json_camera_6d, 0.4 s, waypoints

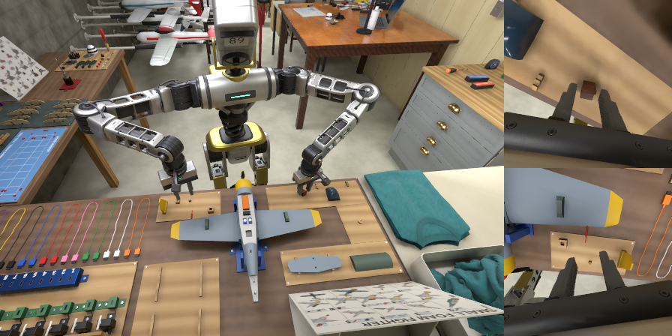R -235 89 846, 0 69 73, -90 32 -30, 36. L 223 95 1044, 1 69 73, -90 32 -30, 35. Base. Camera 851, 0 -69 -72
{"right": {"position": [-0.235, 0.089, 0.846], "rotation": [0.439, 0.653, -0.617, -0.899, 0.318, -0.303], "gripper": 0.036}, "left": {"position": [0.223, 0.095, 1.044], "rotation": [0.441, 0.651, -0.617, -0.897, 0.324, -0.299], "gripper": 0.035}, "base": [0.000, 0.000, 0.000]}

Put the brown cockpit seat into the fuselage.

{"right": {"position": [-0.235, 0.089, 0.846], "rotation": [0.439, 0.653, -0.617, -0.899, 0.318, -0.303], "gripper": 0.036}, "left": {"position": [0.223, 0.098, 1.047], "rotation": [0.438, 0.651, -0.620, -0.899, 0.322, -0.298], "gripper": 0.000}, "base": [0.000, 0.000, 0.000]}
